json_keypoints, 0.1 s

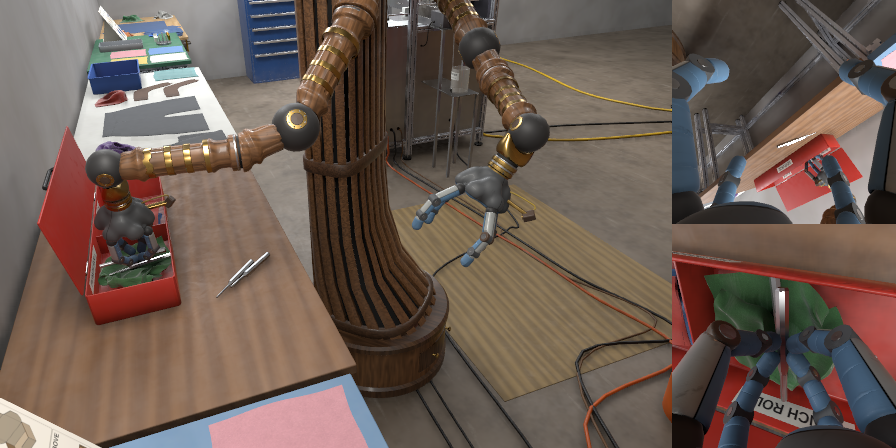R -310 -817 909, -21 20 -96, 14 -96 -23, 13, tips 0 -18 174, 15 2 174, 3 15 173, -17 -4 174. L 407 -547 990, -44 -40 -81, 70 -72 -2, 160, tips 0 89 179, 90 0 179, 0 -90 179, -90 0 179. Base. Camera 643 -1505 1599, -41 76 -51, 89 46 -3
{"right": {"points": [-284.8, -841.6, 1023.7, -312.5, -801.4, 912.8, -307.9, -833.6, 905.0], "thumb": [0.0, -17.9, 174.4], "index": [15.4, 2.1, 173.7], "middle": [2.6, 15.2, 173.4], "ring": [-16.9, -3.5, 173.8]}, "left": {"points": [459.2, -499.5, 1087.1, 469.3, -611.5, 987.9, 344.4, -482.3, 992.3], "thumb": [0.0, 89.4, 178.5], "index": [89.6, 0.1, 178.9], "middle": [0.0, -89.9, 178.7], "ring": [-90.1, 0.0, 179.1]}, "base": [0.0, 0.0, 0.000]}

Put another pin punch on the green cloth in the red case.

{"right": {"points": [-280.1, -845.3, 1009.3, -311.3, -808.9, 898.9, -308.7, -828.0, 893.6], "thumb": [0.0, -14.9, 172.9], "index": [8.1, 0.0, 169.3], "middle": [0.0, 8.1, 169.1], "ring": [-9.7, -0.4, 169.4]}, "left": {"points": [459.1, -499.7, 1087.1, 469.1, -611.6, 988.1, 344.4, -482.6, 992.2], "thumb": [0.0, 89.6, 178.5], "index": [90.2, 0.1, 178.4], "middle": [0.0, -89.4, 178.5], "ring": [-90.2, 0.0, 178.5]}, "base": [-0.1, 0.0, 0.000]}
